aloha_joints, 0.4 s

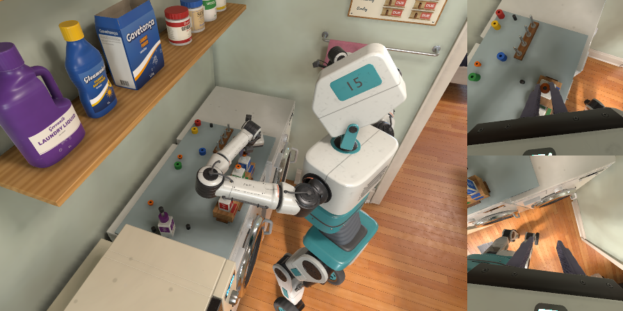R joints 126 63 -87 115 -58 113 -120, 329 -280 300, 0 0 -100, 0 -100 0, 62. L joints 106 45 -97 120 -97 70 -134, 468 103 157, 37 -23 -90, -53 -85 0, 23. Torso joints 361. Base. Camera -233 782 1121, 53 -46 -71, -67 -74 -1
[1.844, 0.783, -1.692, 2.102, -1.689, 1.216, -2.333, 0.18, 2.197, 1.092, -1.516, 2.015, -1.015, 1.975, -2.091, 0.48, 0.361, 0.000, 0.000, 0.000]

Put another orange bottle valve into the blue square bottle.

[1.845, 0.780, -1.691, 2.095, -1.675, 1.223, -2.341, 0.28, 2.198, 1.091, -1.516, 2.013, -1.014, 1.976, -2.091, 0.48, 0.361, 0.000, 0.000, 0.000]
